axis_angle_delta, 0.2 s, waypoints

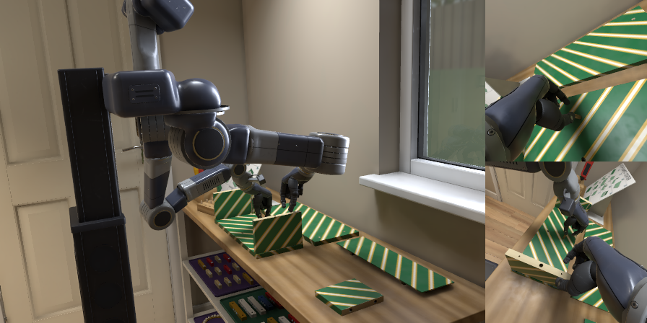R 469 157 910, -22 -2 -97, 4 100 -3, 19, tips 15 23 124, 16 70 125, 6 43 74, -10 40 66, -22 39 60. L 470 348 821, 0 0 -100, -94 -35 0, 7, tips 15 -31 124, 15 -63 126, 7 -43 74, -10 -40 66, -22 -39 60. Base. Camera -159 -1018 1330, 37 91 -20, 92 -39 -6

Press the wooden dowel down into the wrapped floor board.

right position: 0.0 0.0 0.0; gripper: 1.9; thumb: 0.0 0.0 0.0; index: 0.0 0.0 0.0; middle: 0.0 0.0 -0.1; ring: 0.0 0.0 0.0; little: 0.0 0.0 0.0
left position: 0.0 0.0 -0.6; rotation: -0.12 -0.99 -0.01 0.1; gripper: 0.7; thumb: 0.0 0.0 0.0; index: 0.0 0.0 0.0; middle: 0.0 0.0 0.0; little: 0.1 0.0 -0.1
base: 0.0 0.0 0.0
